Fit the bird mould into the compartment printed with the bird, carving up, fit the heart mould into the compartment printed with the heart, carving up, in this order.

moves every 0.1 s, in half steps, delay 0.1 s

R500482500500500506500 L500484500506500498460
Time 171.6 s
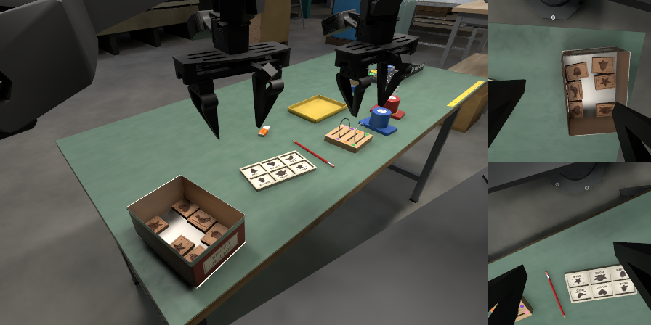C535 R553552364502600500415502448066 L496548340499600498414498449066

L491494504507496497460
L477506507514490492460
R502480499500500504500 L456532514518482486474
L433558521524474479500
L416582528525468477500
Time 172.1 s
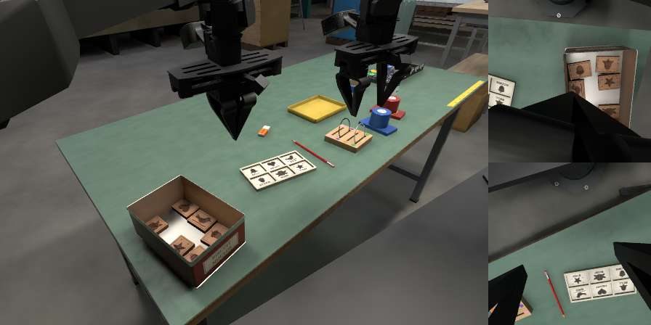C535 R553552365502600500415502448066 L493553342503600502417504445000

L409600531527466476500
L408614534526464474500
L411626535524464475500
L421616533521466478500
L435596527516472482500
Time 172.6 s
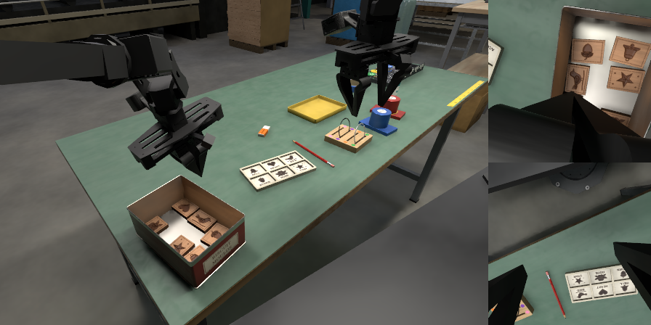C535 R553552365503600500415502448066 L476576348517597518433525430000

L454568519512480486500
L469544515511486489500
L480524510508490492500
hold
hold
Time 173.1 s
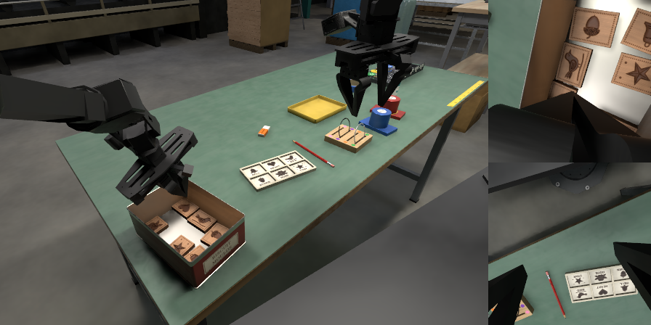C535 R553552365503600500415502448066 L468589351522594527444534424000

hold
L499500507
L508518520504500500500
L522542536506502500500
L536568550
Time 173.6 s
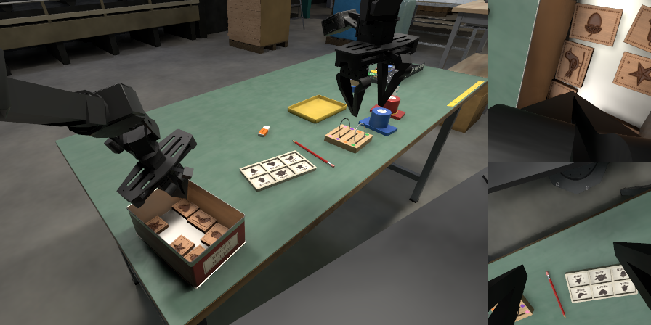C535 R553552365502600500415502448066 L468592352522594527446535424000

L547582556
L541578552
L530566542
L517554525504500498500
L506542510502500499500
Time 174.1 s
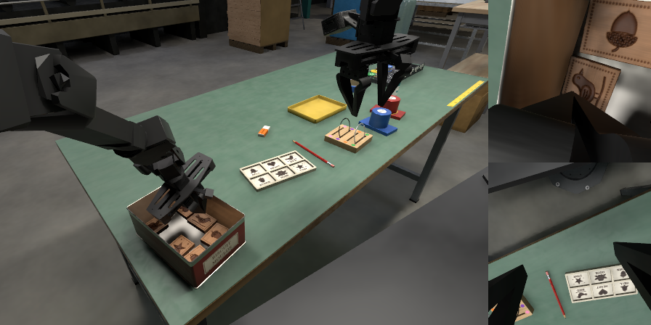C535 R553552365502600500415502448066 L475609358522594527445535424000

L490516498499498503500
L474492485497498508500
L459492469489498511500
L450492458485498515500
L447492457485498515500
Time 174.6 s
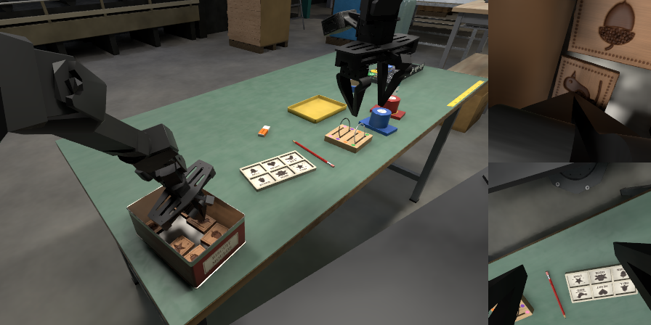C535 R553552365502600500415502448066 L473612357520595524444531423000

L451494460486498514500
L464494470489500511500
hold
hold
L487494495
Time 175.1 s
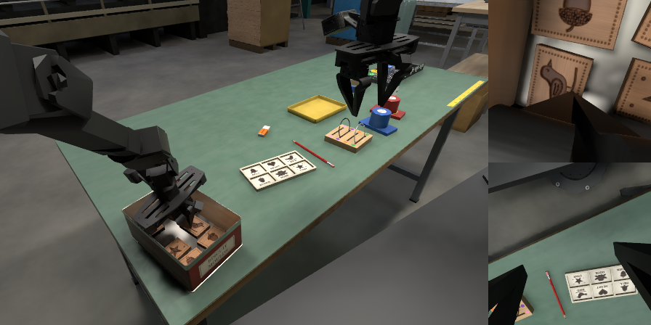C535 R553552365502600500415502448066 L467612351513598516442521421000

L488494496500498500500
L488488498
L494464507506498500500
L499440518511498500500
L500434522
L501442523513500499500
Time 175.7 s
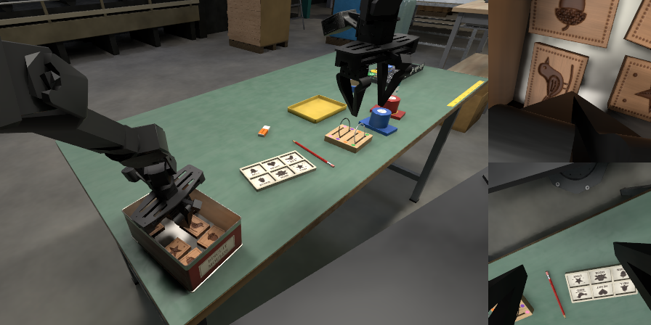C535 R553552365502600500415502448066 L467610350513598516443520421000

hold
L501466519511500500500
hold
hold
L510484524495500509500
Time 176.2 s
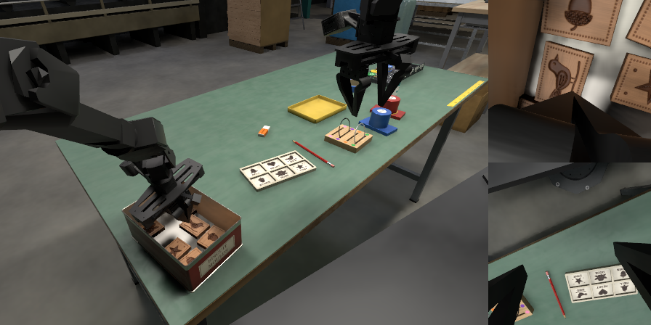C535 R553552365502600500415502448066 L467608351513598517443521421000

L521496530481500517500
L529510533472502520500
L529518529474504520500
L517524521482504514500
L505526511
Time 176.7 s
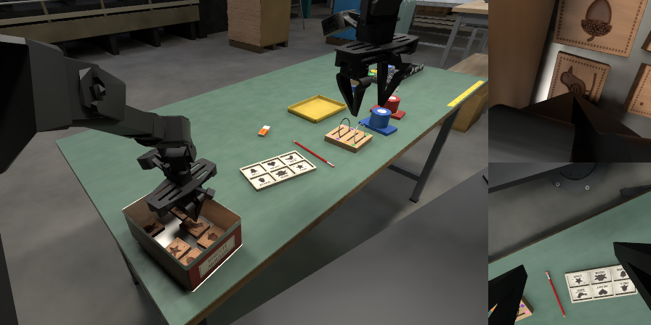C535 R553552365502600500415502448066 L470611354503600502442503419000

L491510504502500504500
L479492496507500501500
L469490487
L460490478
L456492473
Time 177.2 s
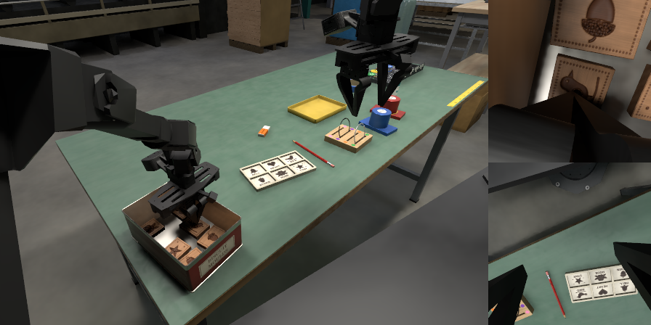C535 R553552365502600500415502448066 L470612353501600501440502420000

L461494475
L471494482
hold
L484494494502498499500
L485494495
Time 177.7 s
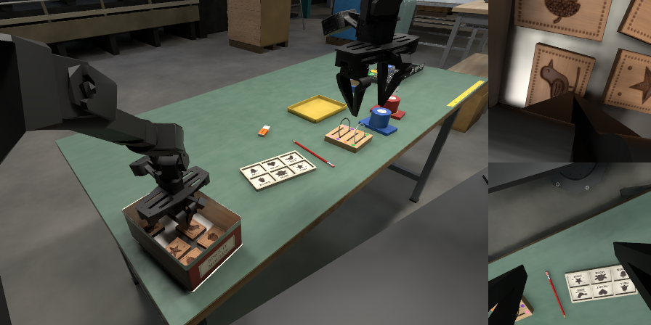C535 R553552365502600500415502448066 L465612350501600502441502420000

hold
L487490499
L491466510505500502500
L496442521509502501500
L498436527513502501500
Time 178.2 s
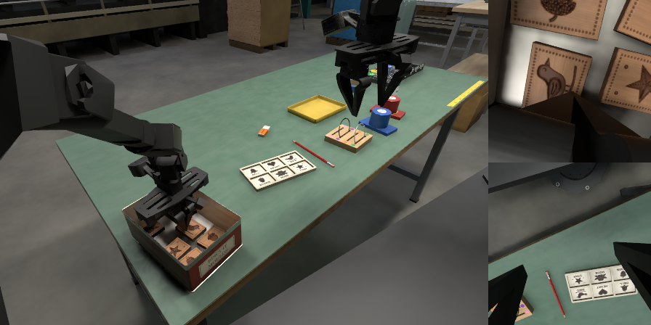C535 R553552365502600500415502448066 L465612349501600501441502420000

hold
L502454525513500499500
hold
hold
L516482522504500500500
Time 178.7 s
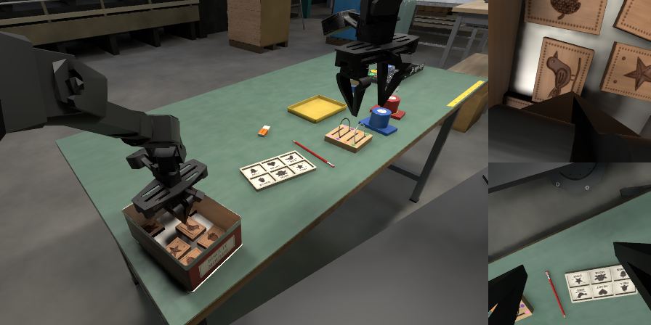C535 R553552365502600500415502448066 L465608350502600503440503420000

L530496524500500500500
L535510527497500499500
L534520525
L520524518500500500500
L508524508502500499500
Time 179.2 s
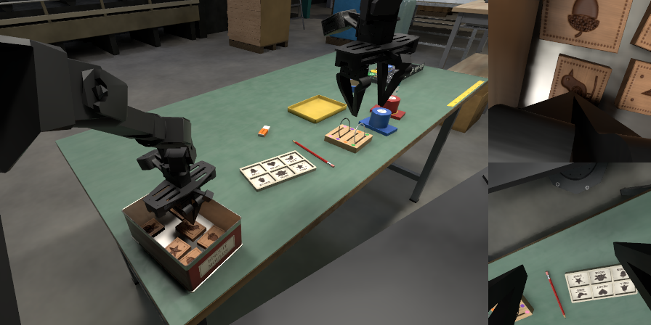C535 R553552365502600500415502448066 L469611352502600500441501420000

L487506501504500500500
L467496494506500500500
L452494483506500500500
L441494477
L446494479
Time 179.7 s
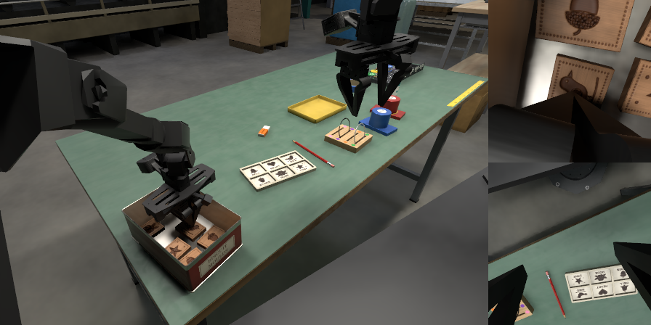C535 R553552365502600500415502448066 L467612352503600502439503421000

L462494486
hold
hold
L490464508507500501500
L497440519509500501500
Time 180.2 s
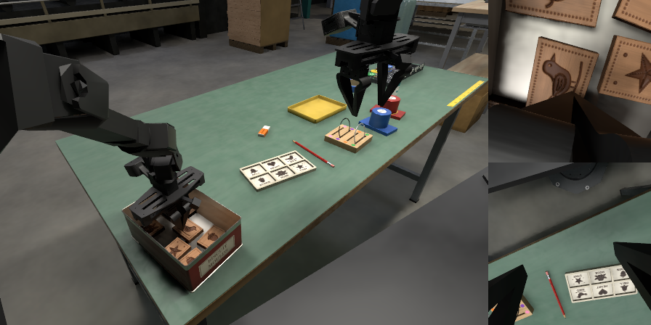C535 R553552365502600500415502448066 L463612350503600502440503420000

L498434520511500500500
hold
L501456523
hold
L501466519511502500540
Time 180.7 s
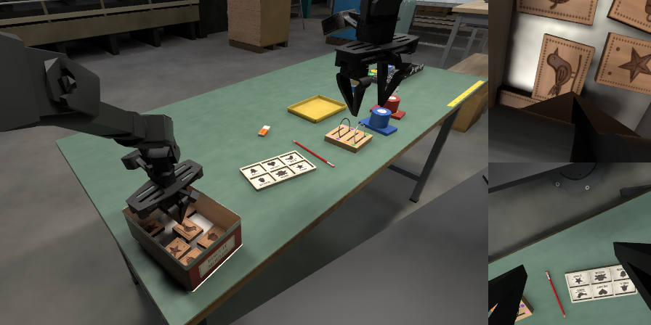C535 R553552365502600500415502448066 L463608350503600503440504420000

L504462520511514500540
L507456521511532500540
L511446521510554502536
L514438522510572502500
L514432522510586502500
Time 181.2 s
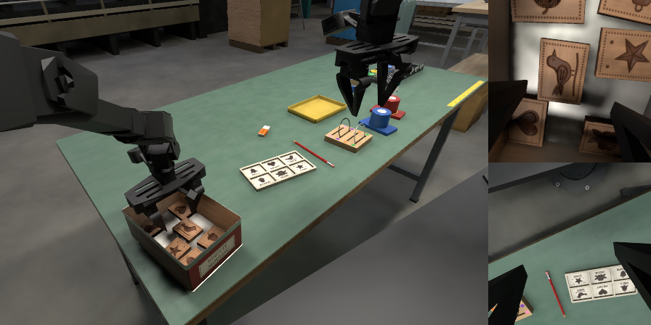C535 R553552365502600500415502448066 L463606350503600503426504433064

L514430522510592504500
L511428521510594504500
L511428521510594504500
L514428522510596504500
L516428522510594504500
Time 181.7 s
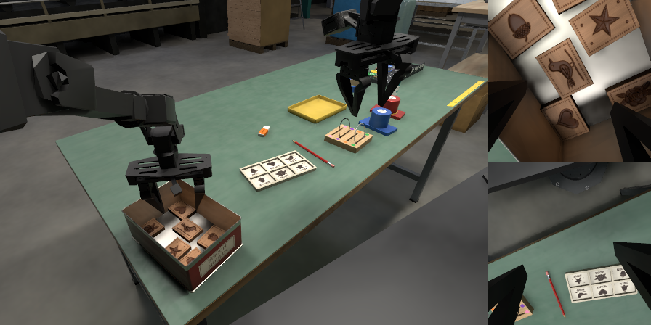C535 R553552365502600500415502448066 L465599351503600501400503492064

L516430522510592504500
L515432520510588502500
L513438516510570502500
L511446515510550502500
L509450516510534502500
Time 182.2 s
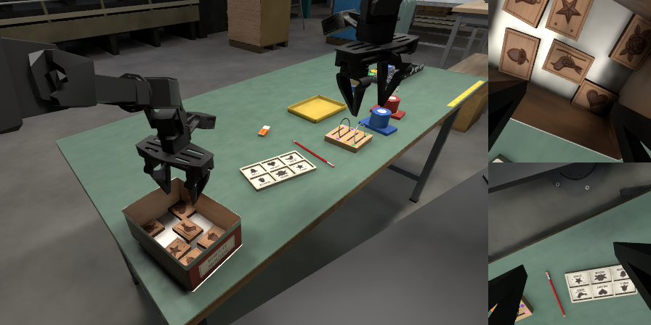C535 R553552365502600500415502448066 L467592353502600500413502549064

L506454515509528501500
hold
hold
L504464514511504500500
hold
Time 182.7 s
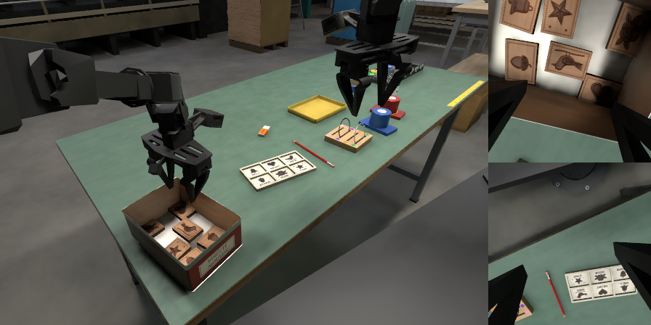C535 R553552365502600500415502448066 L468590353501600499421502561064

L505472513
L505506507506502500500
L504542498503500501500
L502572490
L504588488
L503584492
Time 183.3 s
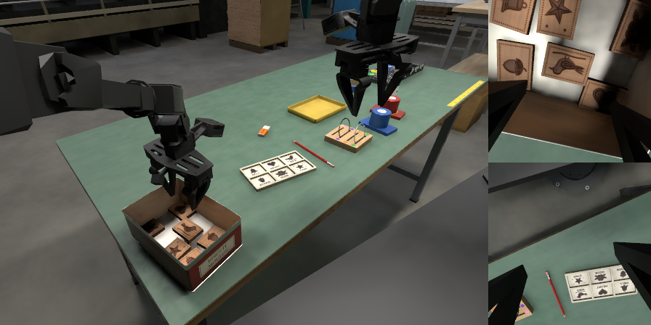C535 R553552365502600500415502448066 L467597352501600499421501561064

L504578494
L505560496
L506544498
L505528502
L503522503
